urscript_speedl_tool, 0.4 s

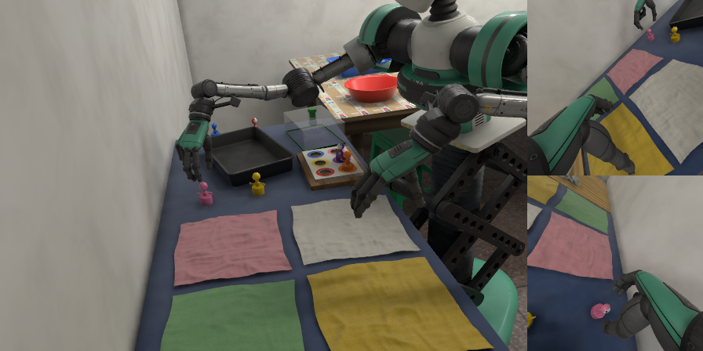R -225 508 1094, 1 100 0, -39 1 -92, 53, tips 15 13 124, 24 81 125, 6 81 125, -10 40 66, -21 39 59. L 186 448 733, -1 100 1, 100 1 -6, 96, tips 15 12 123, 21 -106 124, 4 -106 125, -13 -107 122, -28 -104 102. Base. Camera 608, -5 44 90, 99 11 0

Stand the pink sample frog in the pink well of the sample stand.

speedl(in_tool([-0.009, 0.010, 0.114, 0.00, 0.00, 0.00]), a=5) # right
rq_move(114) # right
set_thumb([0.000, 0.000, 0.000]) # right
set_index([0.000, 0.000, 0.000]) # right
set_middle([0.000, 0.000, 0.000]) # right
set_ring([0.000, 0.000, 0.000]) # right
set_little([0.000, 0.000, 0.000]) # right
speedl(in_tool([0.000, 0.000, 0.000, 0.00, 0.00, 0.00]), a=5) # left
rq_move(0) # left
set_thumb([0.000, 0.000, 0.000]) # left
set_index([0.000, 0.000, 0.000]) # left
set_middle([0.000, 0.000, 0.000]) # left
set_ring([0.000, 0.000, 0.000]) # left
set_little([0.000, 0.000, 0.000]) # left
set_base([0.000, 0.000, 0.000])
